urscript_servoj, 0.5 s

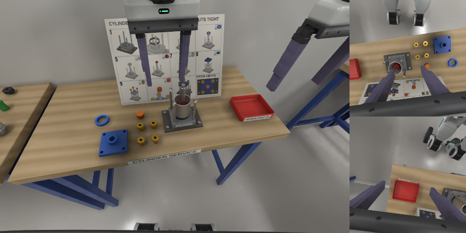R joints 123 54 -104 94 -70 102 -153, 455 -313 197, 0 0 -100, -21 98 0, 128. L joints 111 13 -88 78 -70 101 -101, 463 27 200, -1 1 -100, -20 98 1, 75. Torso joints 279. Base. Head 0 50. Camera 147 0 424, 64 1 -77, 1 -100 0
servoj([2.1488, 0.9495, -1.8170, 1.6352, -1.2222, 1.7805, -2.6707]) # right
rq_move(0) # right
servoj([1.9457, 0.2213, -1.5375, 1.3615, -1.2269, 1.7652, -1.7661]) # left
rq_move(107) # left
set_torso([0.279])
set_base([0.000, 0.000, 0.0000])
set_head([0.0085, 0.8780])

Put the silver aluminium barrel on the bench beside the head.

servoj([2.1473, 0.9510, -1.8173, 1.6368, -1.2222, 1.7783, -2.6708]) # right
servoj([1.8181, 0.0864, -1.6138, 1.2554, -1.3286, 1.6264, -1.7745]) # left
set_torso([0.280])
set_base([0.000, 0.000, 0.0004])
